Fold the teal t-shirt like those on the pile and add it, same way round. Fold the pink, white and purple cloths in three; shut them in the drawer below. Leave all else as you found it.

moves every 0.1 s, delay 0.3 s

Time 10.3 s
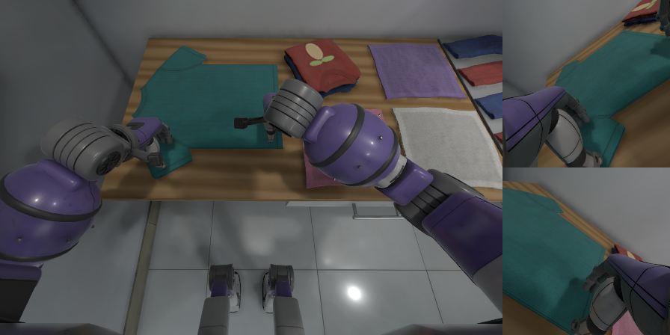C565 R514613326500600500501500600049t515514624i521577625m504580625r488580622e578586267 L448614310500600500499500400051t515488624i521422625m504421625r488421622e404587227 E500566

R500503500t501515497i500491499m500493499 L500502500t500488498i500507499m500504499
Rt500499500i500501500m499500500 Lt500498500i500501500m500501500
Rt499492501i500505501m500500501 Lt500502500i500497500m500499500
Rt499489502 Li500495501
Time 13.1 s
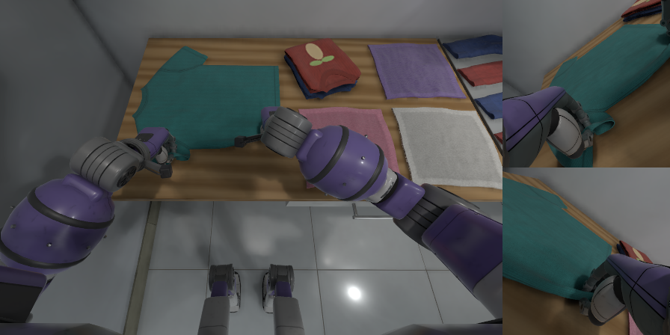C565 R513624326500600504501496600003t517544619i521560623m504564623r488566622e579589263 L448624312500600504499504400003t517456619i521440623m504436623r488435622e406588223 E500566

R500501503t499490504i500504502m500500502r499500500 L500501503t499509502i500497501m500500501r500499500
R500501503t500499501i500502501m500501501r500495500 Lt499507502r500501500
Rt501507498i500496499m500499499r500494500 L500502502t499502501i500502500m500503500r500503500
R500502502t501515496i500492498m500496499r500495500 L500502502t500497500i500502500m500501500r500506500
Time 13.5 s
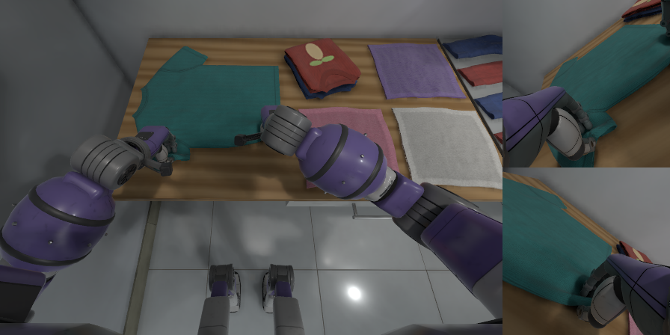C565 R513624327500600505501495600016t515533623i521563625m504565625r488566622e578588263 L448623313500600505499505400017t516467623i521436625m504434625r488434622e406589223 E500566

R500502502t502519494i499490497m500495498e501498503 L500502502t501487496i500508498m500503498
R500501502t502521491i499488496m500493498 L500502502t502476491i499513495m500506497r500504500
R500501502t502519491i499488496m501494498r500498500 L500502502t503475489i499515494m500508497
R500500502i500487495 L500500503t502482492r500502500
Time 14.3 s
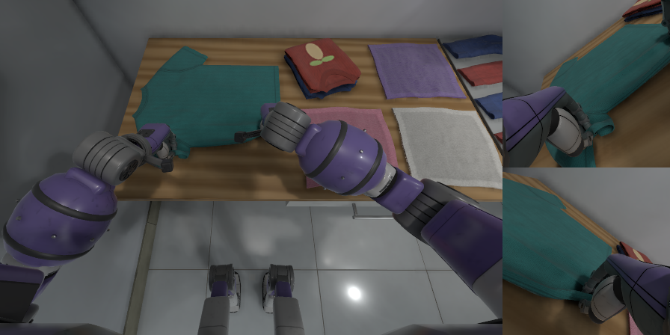C565 R513624329500600505501495600000t516544621i521558624m505559623r487558622e578588265 L448623314500600504499504400000t516456620i520442624m504443623r488442622e407589225 E500566

R500501502t502521490i499485494r500499500 L500500503m500504499r500502500
Lt502481491i499515494m500504499
Lt503480491i500516494r500502500
R500501500i498485494m500495498r500499500 Lm501504499
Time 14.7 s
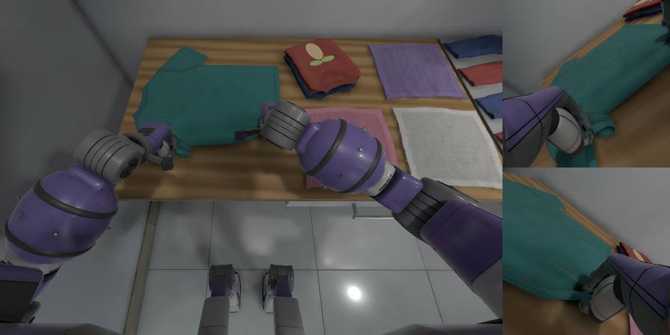C565 R513624330500600505501495600000t517543621i521558624m504558623r487556622e578587265 L448623315500600504499504400000t516456621i521442624m504444623r488444622e407589226 E500566

Rt501521490 Lt502480490m501505498
Ri498484494m500496499 Lt502479490i498517493r500502500
L500501500m500506498
Rt502522489m501495499r500499500 Li498518493
Ri498483493m501495498
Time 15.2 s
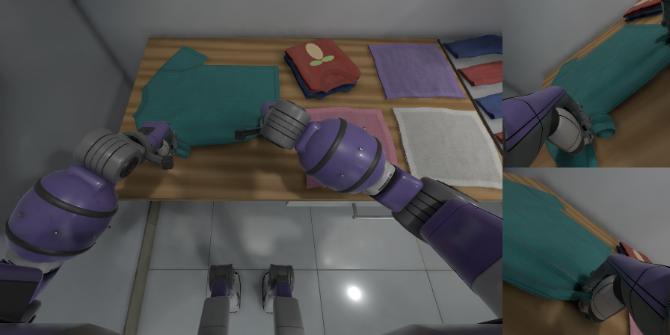C565 R513624330500600505501495600000t517544622i521558625m504556623r487555622e578587265 L448623315500600505499505400000t517455621i522442625m505445623r488446622e407589226 E500566

Rr500499500 Lt502478489
Li498519492r500501500
Lm500506497
hold
hold
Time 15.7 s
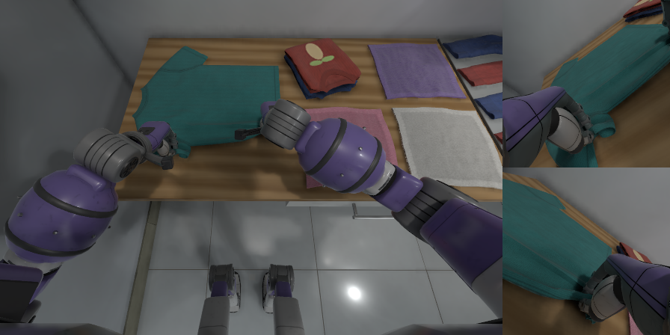C565 R513624330500600505501495600000t516544622i519559625m504555623r487554622e578587265 L448623315500600505499505400000t516455622i521442625m504446624r488448622e407589226 E500566

R501499501499500500500 L500497502499500500500
R501497502498500500500 L500493504498500500500
R500495502497501500500 L500489507497500500500
R499494502497500500500 L500487508497500500500
R500493503497500500500 L500487508496500500500
R500493504496500500500 L500486509496500500500
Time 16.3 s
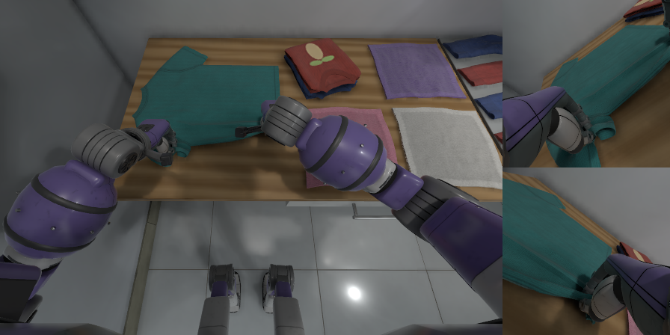C565 R513623331500600503501497600000t516544622i519559625m504555623r487554622e578587266 L448622316500600503499503400000t516455622i521442625m504446624r488449622e407589228 E500566

R500492505496500500500 L500485511496501500500
R500493505495500500500 L500485513496501500500
R500493505496500500500 L500486514496500500500
R500493506496500500500 L500486514496500500500
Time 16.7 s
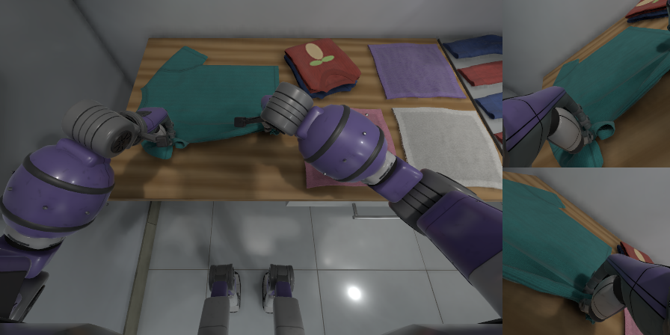C565 R513620332500600498501502600000t516544622i519559625m504555623r487554622e577586268 L448616320500600497499497400000t516455622i521442625m504446624r488449622e407589235 E500566

R500494507495500500500 L500486516495500500500
R500493508495500500500 L500485518495500500500
R500493508495500500500 L499486520495500500500
R500493508495500500500 L499486521495500500500
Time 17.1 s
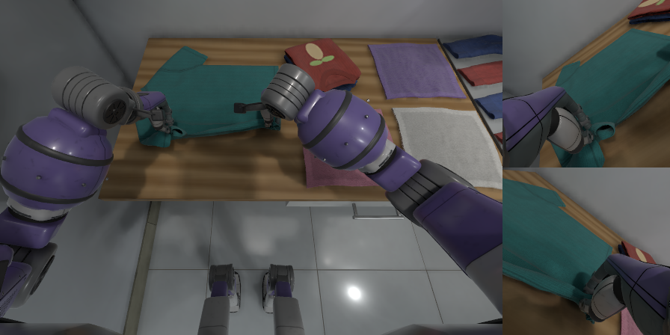C565 R513617334500600491501509600000t516544622i519559625m504555623r487554622e575584272 L448610325500600491498491400000t516455622i521442625m504446624r488449622e409588245 E500566

R500495508495500500500 L499488522495500500500
R500496509495501500500 L500491522495500500500
R500498508495500500500 L500496522496500501500
R500499508495500500500 L500501522496500500500
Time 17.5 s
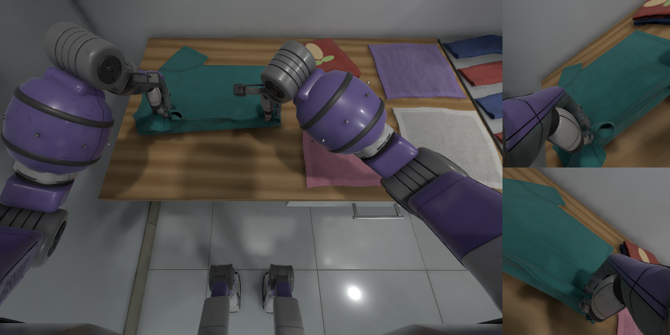C565 R513614337500599484501516599000t516544622i519559625m504555623r487554622e572582276 L448604334500599484498484401000t516455622i521442625m504446624r488449622e412585258 E500566

R500501507495500500500 L499506523495500500500
R500503507495500500500 L500509524495500500500
R501504507496500500500 L500511523496500500500
R500504506495500500500 L501513521496500500500
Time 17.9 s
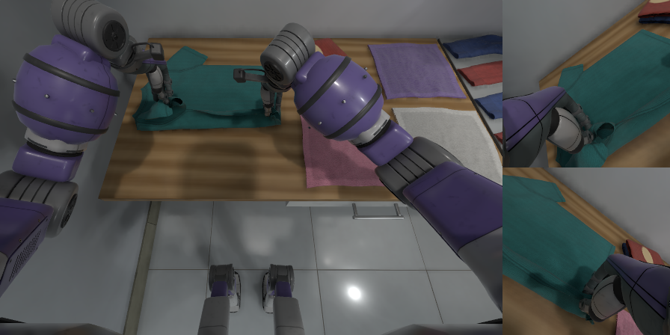C565 R513614340500597477501523597000t516544622i519559625m504555623r487554622e570580280 L448603343500597477498477403000t516455622i521442625m504446624r488449622e416581268 E500566

R500504505495500500500 L500513518496500501500
R500504504496500500500 L500513517496500501500
R500505503496500500500 L500513514496500500500
R500506503496501500500 L501513512496500500500
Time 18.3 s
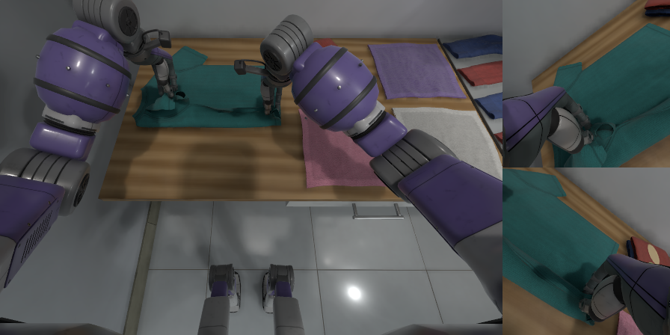C565 R513615342500595470501530595000t516544622i519559625m504555623r487554622e567578282 L448607351500595470498470405000t516455622i521442625m504446624r488449622e421578276 E500566

R500506503496500500500 L500513511496500500500
R500506502496500500500 L501512510497500500500
R500506501497500500500 L500512508497500500500
R500506501497500500500 L500512506498500500500
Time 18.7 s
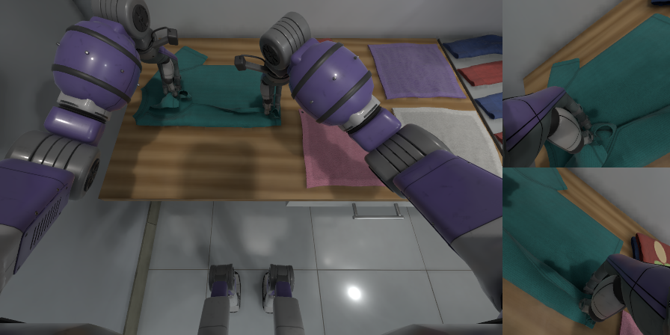C565 R513617343499593464502536593000t516544622i519559625m504555623r487554622e565577284 L448613357499593463498463407000t516455622i521442625m504446624r488449622e426575282 E500566

R500506501497500500500 L500511505498500500500
R500505501 L500510504498500500500
R500503500499500500500 L500506502
R500501500
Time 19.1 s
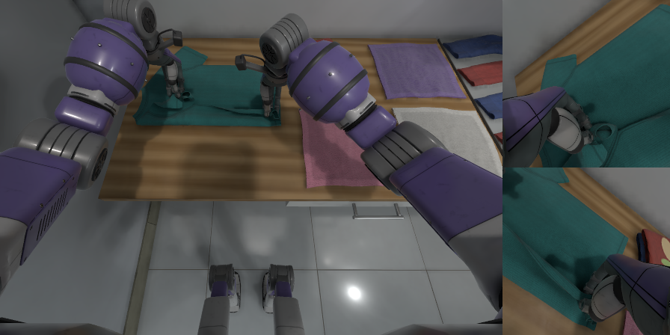C565 R513620344499591459502541591000t516544622i519559625m504555623r487554622e563576285 L448618360499591459498459409000t516455622i521442625m504446624r488449622e429573286 E500566

R500500500 L500500500
hold
hold
hold
R500500501503500500500t502518492i501485495m500497499 L500500501503500500500t502480490i499517493m501505498
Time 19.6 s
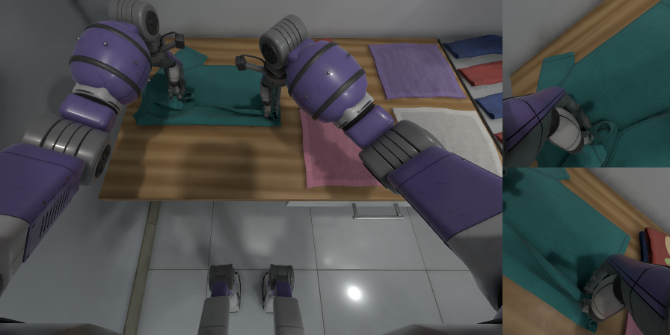C565 R513621344499591458501542591000t516544622i519559625m504555623r487554622e562576285 L448620361499591458498458409000t516455622i521442625m504446624r488449622e431572287 E500566

R500499501506500500500t502515493i501487495m500498499 L500499502506500500500t501491496i500510496m501501499r500496500
R500499501508500500500t501510496i501490497m500499500r500501500e510503495 L500499502508500500500t500505501i500502499m500496501r500493500
R500499502510500500500t499499500i500497499m500503501r500505500 L500499502510500500500t499510503i500499500m500495502r500493500
R500499503512500500500t499489502i500503500m500506502r500508500 L500499502512500500500t499514503i500495500m500492502r500493500
R500499503512500500500i500502500m500505501r500506500 L500498502512500500500t499510502i500496501m500496501r500496500
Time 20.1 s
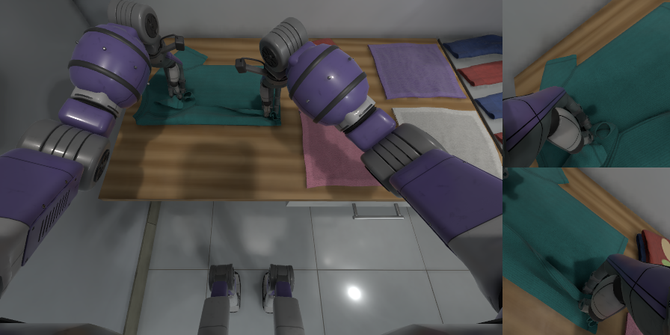C565 R513621344499593463502537593000t516544622i520558625m504555623r487554622e563577284 L448620362499593463498463407000t516456622i521442625m504445624r488447622e430573285 E500566

R500499502513500500500t499486502i501507501m500507501r500507500 L501499503513500500500t500507500i500494500m500495500r500494500
R500499502513500500500t500494501i500503500m500503500r500503500 L501499503513500499500t500501500i500499500m500499500r500498500
R500499503514500500500t500494500i500505500m500505500r500505500 L500500503514500499500t500504500i500495500m500495500r500495500
R500499503514500500500t500499500i500502500m500502500r500502500 L500499503514500500500t500501500i500498500m500498500r500498500
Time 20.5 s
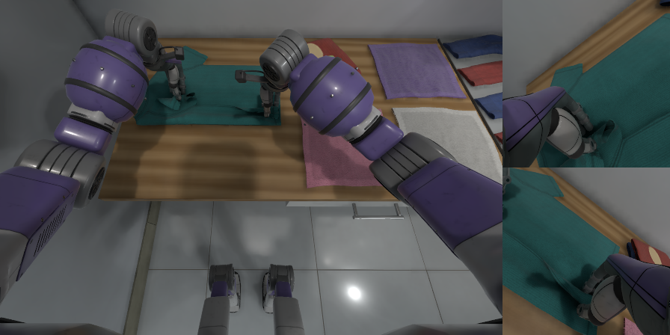C565 R513620346500598479501521598011t515534624i521560625m504561625r487561622e567579281 L448619363499598479498479402015t515469625i521439626m504438626r488439622e426578280 E500566

R501499503513500500500t500495500i500505500m500505500r500505500 L500500503513500500500t500505500i500494500m500495500r500494500
R500499503512500500500t500498500i500502500m500502500r500502500 L500499503512500500500t500501500i500499500m500499500r500499500
R500500503512500500500t500494500i500506500m500505500r500506500 L500500502512500500500t500506500i500494500m500494500r500494500
R500500502511500500500t500498500i500502500m500502500r500502500 L501500502511500500500t500502500i500499500m500499500r500499500
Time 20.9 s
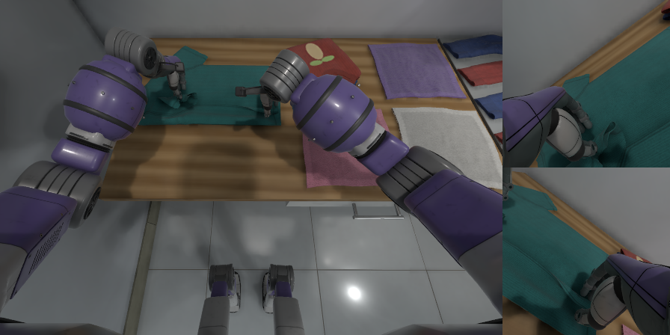C565 R513620348500600499502501600023t515528624i521566625m504566625r487566622e571582277 L449619365500600499498499400022t515472625i521435625m504434626r488434622e424583273 E500566

R500500502510500500500t500494500i500506500m500506500r500506500 L501500502510500500500t500507500i500494500m500494500r500494500
R500500502508500500500i500504500 L500500502508500500500
hold
hold
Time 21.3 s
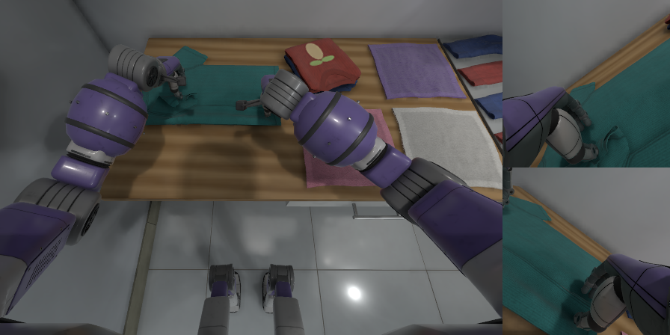C565 R514619350500599515502485599032t515523624i521570625m504570625r487571622e573584273 L449619367500599515498515401031t515476625i521430625m504430626r488429622e422586267 E500566

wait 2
R500496500e502497503 L501500501
R500493501t500499500i500501500e502496504 L501501503i500499500m500499500r500499500
R500490502e501496504 L500501504
R500489502m500501500r500501500e500497504 L500501505t500501500
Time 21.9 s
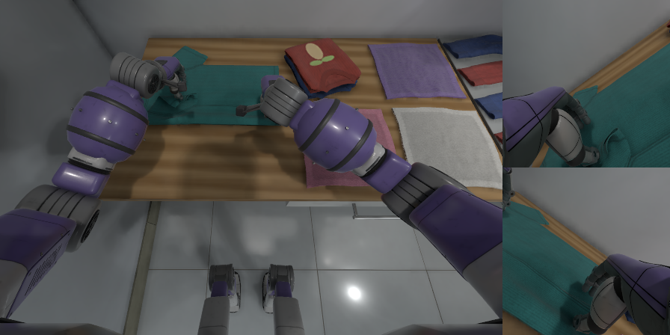C565 R513620351500598520501480598040t515519624i521574625m504575625r487575622e574585271 L449619367500598520498520402040t515481625i521426626m504426626r488425622e422588264 E500566

R500488502e500496504 L500501507
R500488502e500496504 L500501508i500499500r500499500
R500488503e500496505 L499500510
R500489503t500499500i500501500m500501500r500501500 L498501511t500501500m500499500
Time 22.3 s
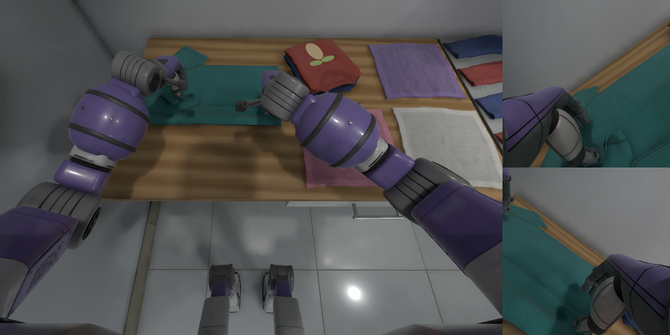C565 R513616351500598520501480598041t515519624i521575625m504575625r487575622e574584273 L449619369500598520498520402041t515481625i521425626m504425626r488424622e423587265 E500566

R500491504 L497500513501500500500
R500492505501500500500 L497500514
R500494505 L498500514
R500495504t500499500i500501500 L498500514t501501500i500499500m500499500r500499500
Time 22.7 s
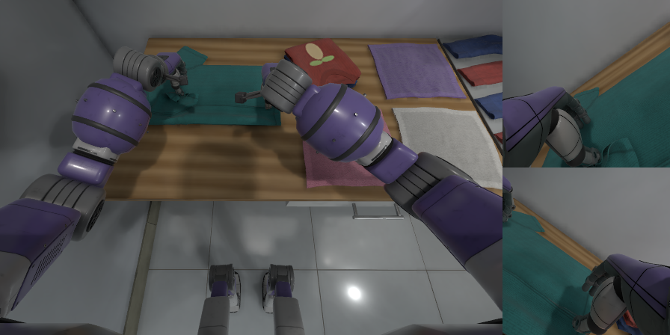C565 R514611352500598520502480598042t515518624i521575625m504576625r487576622e574582274 L448619373500598520498520402043t514482625i521424626m504425626r488424622e424586269 E500566

R500496504 L498500512
R500496505m500501500r500501500 L498499510r500499500
R500496506 L499496508t500501500
R500496505t500499500i500501500 L499491507i500499500r500499500
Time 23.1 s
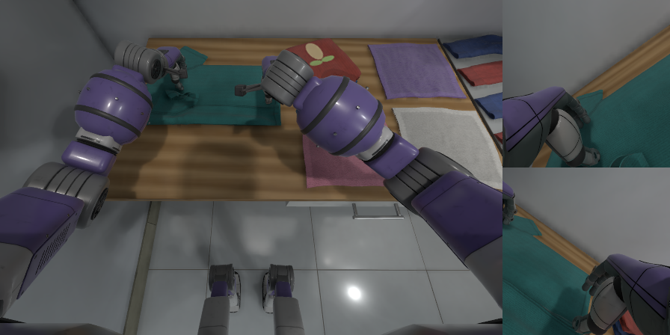C565 R514608354500598521502479598044t515518624i521576625m504576625r487577622e574581276 L448620379500598521498521402044t515482625i521424626m504424626r488423622e426583273 E500566

R500497505 L499487506
R500498505m500501500r500501500 L499483505t500501500m500499500
R500498505 L499480505
R500499505t501499500 L500481504i500499500r500499500
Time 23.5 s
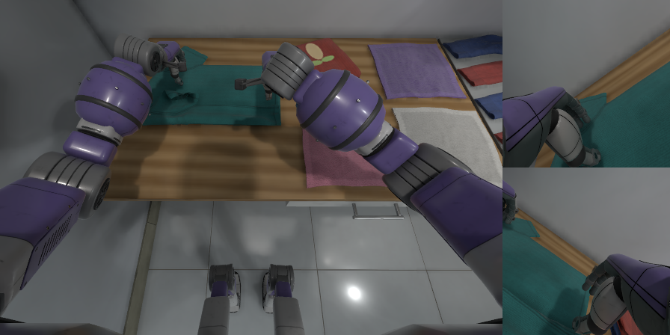C565 R514607356500598521502479598045t515517624i521577625m504577625r487578622e573580277 L447618383500598521498521402045t515483625i521423626m504423626r488422622e427581276 E500566

R500499504 L500482503
R500500503t500499500 L500485502
R500500502 L500491501
L500497500
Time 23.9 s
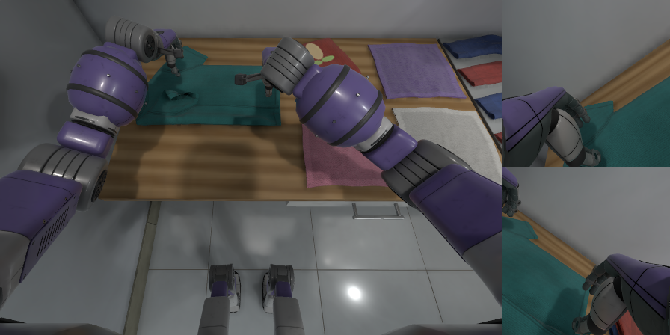C565 R514606358500598521502479598047t515516624i521578625m504578625r487578622e572580278 L447610385500598521498521402047t515484625i521422626m504422626r488422622e427579279 E500566

hold
hold
hold
L497502489e490503491
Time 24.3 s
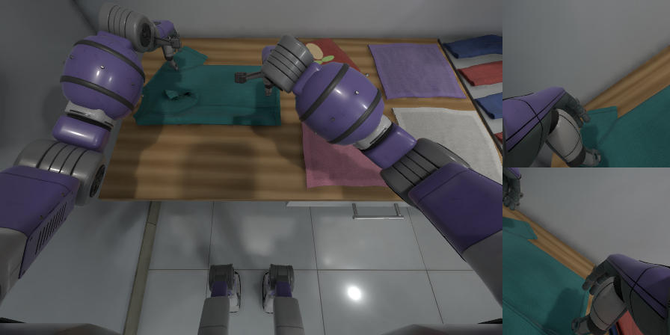C565 R514606359500598521502479598047t515515624i521578625m504578625r487578622e572579279 L447606385500598521498521402047t515484625i521422626m504422626r488421622e427578280 E500566

L494505477
L491508469501500500500
L491508467
L491510467501500500500
L492510470
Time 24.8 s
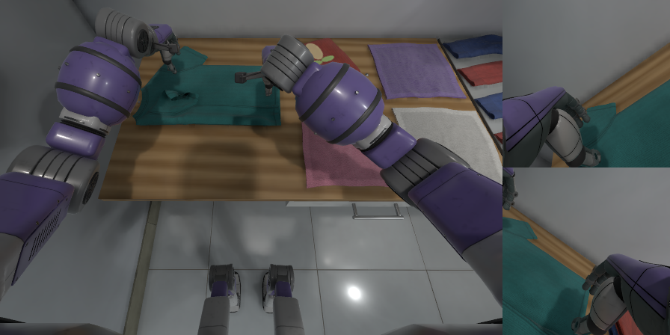C565 R514606359500598521502479598047t515515624i521578625m504578625r487578622e572579279 L445607381500598521498521402047t515484625i521422626m504422626r488421622e423579276 E500566

L494511476501500500500
L495511484
L498511492
L499511497500500500500
